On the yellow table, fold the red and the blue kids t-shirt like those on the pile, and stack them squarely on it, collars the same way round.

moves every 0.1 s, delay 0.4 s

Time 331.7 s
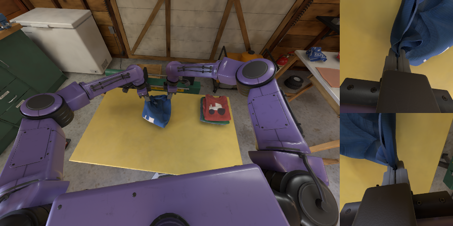C558 R497648372487599503486495599006e561563317 L463648367513599507514505401006e410575296 E492558

R497520521503500500500 L497520522503500501500
R497521521503500500500 L497521521503500500500
R497522520503500501500 L498521520503500500500
R497523520503500501500 L498522520504499500500
R498522518503500500500 L498522518
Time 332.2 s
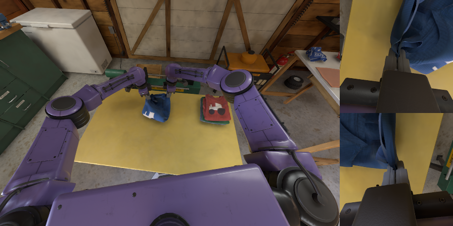C558 R496656382486599506486492599006e555571318 L462656377513599510514509401006e417580298 E492558

R499515511503500500500 L498515512
R499507505 L499507505501500501500
hold
hold
L500500500501500500500
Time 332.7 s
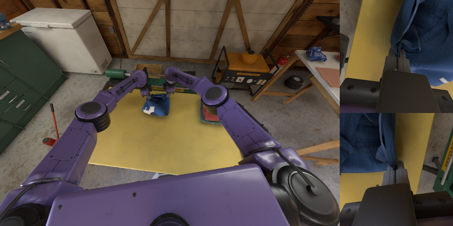C558 R495666390485598510486488598006e542585315 L461666385513598514514512402006e432589299 E492558

hold
hold
hold
hold
hold
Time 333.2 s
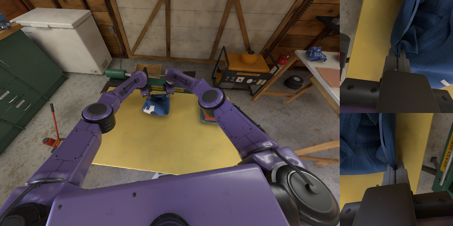C558 R494667391485598511486487598006e540587314 L461667386512598515514514402006e436590299 E492558

hold
hold
hold
hold
R500500500500500500524
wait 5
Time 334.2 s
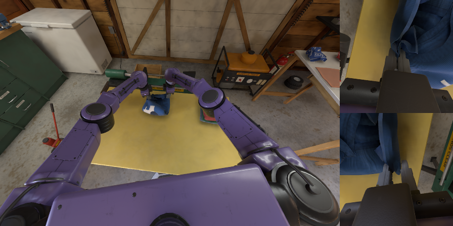C558 R494667391485598511486487598030e540587314 L461667386512598516514514402006e435590299 E492558

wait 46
R501492500
R504479500
R506468498499500500509
R507467494
R507470487497500500507e526472507
R508474477496500499500e532470504
R507479468494500499504e533471501
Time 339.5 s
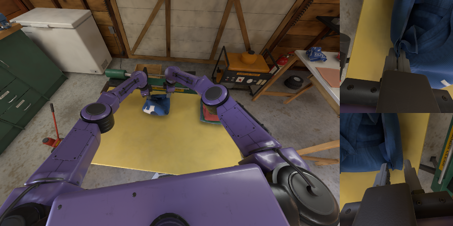C558 R495663391485598512486486598031e542585315 L461667386512598516514514402006e436590299 E492558

R507486463494500499500e530474500
R506493462494500499500e526480498
R506498462495500499500e523484498
R506500462495500499500
R506500461495500499500
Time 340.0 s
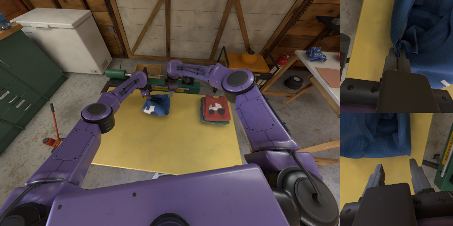C558 R498651382486599507486491599051e556570318 L461667386512598515514514402006e436590299 E492558

R505500467495500500500
R502500480497500500500
hold
R500501499
hold
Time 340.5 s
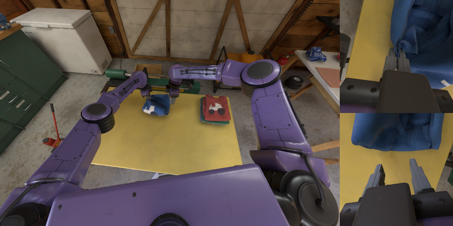C558 R501649364487599499487499599051e568560316 L461667386512598516514514402006e436590299 E492558

hold
R492508504500500500497
R483516507500500500494
R479523509
R480525508
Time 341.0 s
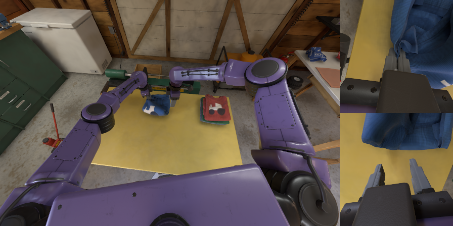C558 R501649362487599498487501599051e569560316 L461667386512598516514514402006e436590299 E492558

R485527506
R489528503
R493529502e488523501
R495529501
R496521501
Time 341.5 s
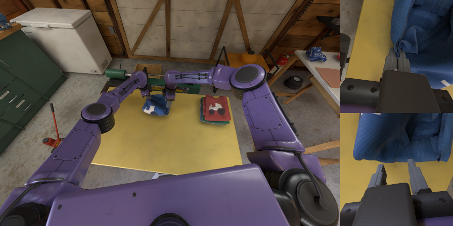C558 R494659365487599497487501599045e559568318 L461667386512598516514514402006e436590299 E492558

hold
hold
hold
hold
hold
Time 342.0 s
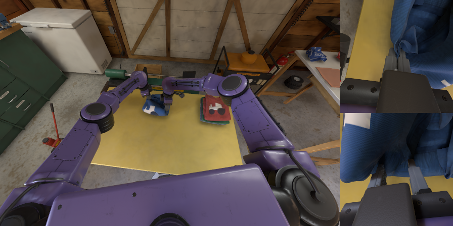C558 R491669366487599497487501599045e554575318 L461667386512598516514514402006e435590299 E492558

hold
R500500500500500500492
hold
hold
hold
R500501500500500500494
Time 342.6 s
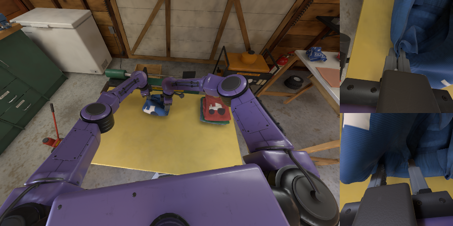C558 R491669366487599498487501599042e554576318 L461667386512598516514514402006e435590299 E492558

hold
hold
R500500500
R500500500500500500494
hold
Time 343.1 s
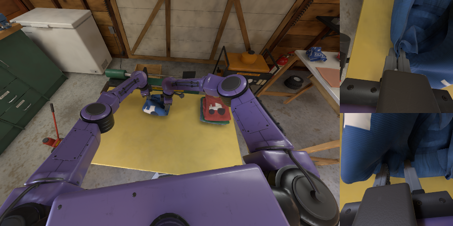C558 R491669366487599498487501599031e554576318 L461667386512598516514514402006e435590299 E492558

hold
hold
R500500500500500500493
hold
R500500500500500500494
hold
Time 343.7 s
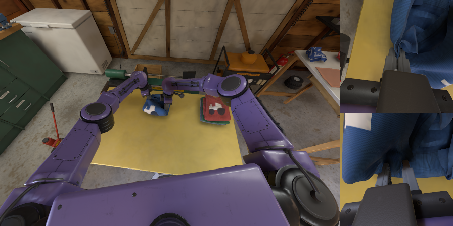C558 R491669366487599497487501599025e554576318 L461667386512598516514514402006e435590299 E492558

R500500500500500500494
R500500500500500500494
hold
hold
hold
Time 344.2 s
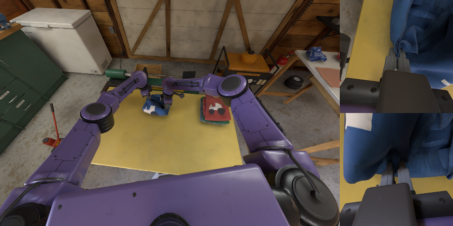C558 R491669366487599497487501599004e554576318 L461667386512598516514514402006e435590299 E492558

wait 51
R502491503501497500500
R505482506502494500500
R506477509503492500500
R507479510503491500500
R507483513503490500500
R507486517504489501500
R508490521506489500500
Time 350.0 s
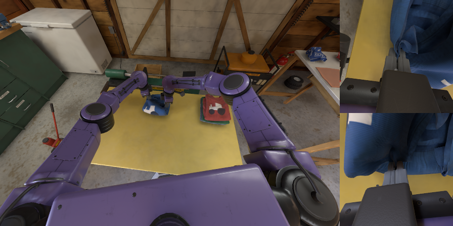C558 R492665367487599498482499598004e555574318 L461667386512598516514514402006e435590299 E492558

R508492524507489500500
R505495525507489500500
R502498525506490500500
R499503525506490500500
R498506523506491500500
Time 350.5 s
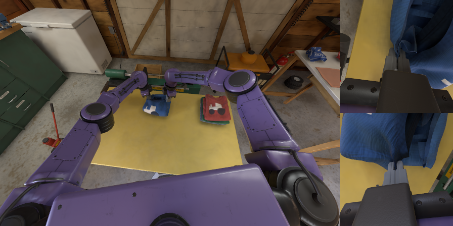C558 R496658374487599503466493594004e558571318 L461667386512598516514514402006e435590299 E492558

R498504516505493500500
R499502507
hold
hold
hold
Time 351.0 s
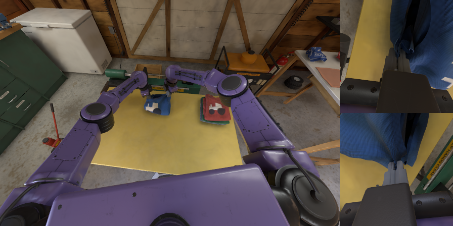C558 R496659385486598510452484586004e554576318 L461667386512598516514514402006e435590299 E492558

hold
R499502509501504501500
R498505517503507502500
R496509519503510502500
R496511517503510502500
R496515513502511502500
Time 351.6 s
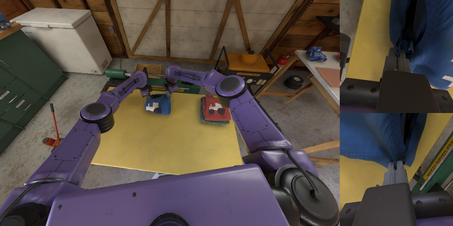C558 R496659386485598511451483585004e552577317 L461667386512598516514514402006e435590299 E492558

R497517510501511502500
R498513505
hold
R500501501501501500500
hold
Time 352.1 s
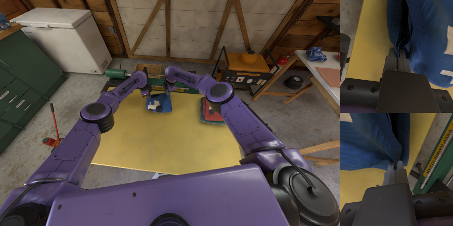C558 R495663393484597517463479591004e545583316 L461667386512598516514514402006e435590299 E492558

hold
hold
hold
hold
hold
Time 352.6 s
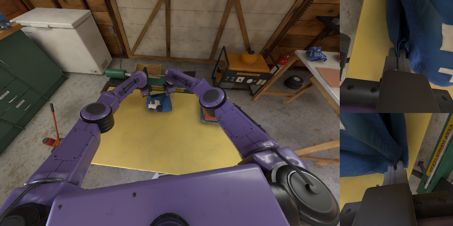C558 R494666395484597518470478593004e541587314 L461667386512598516514514402006e435590299 E492558

hold
hold
hold
hold
hold
R500500500500500500516
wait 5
R500500500500500500506
